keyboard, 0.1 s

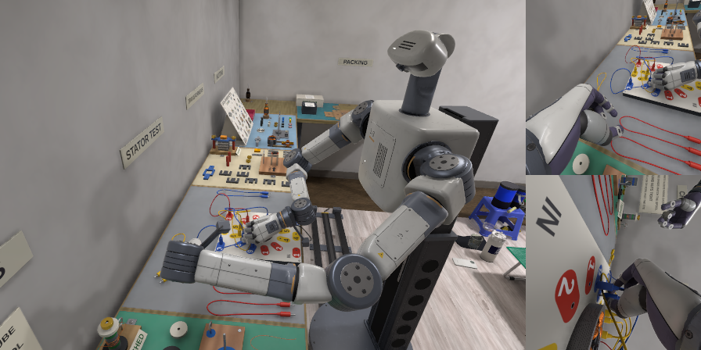R -38 694 806, -72 56 41, -56 -12 -82, 0, tips 13 36 124, 16 57 126, 7 45 63, -10 43 56, -22 41 51. L -112 587 571, 40 87 29, 58 0 -82, 8, tips 15 -30 125, 15 -63 125, 6 -43 74, -10 -40 66, -22 -39 60. Base. Camera 744, 2 48 88, 100 -3 0

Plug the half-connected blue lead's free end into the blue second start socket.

R> f1
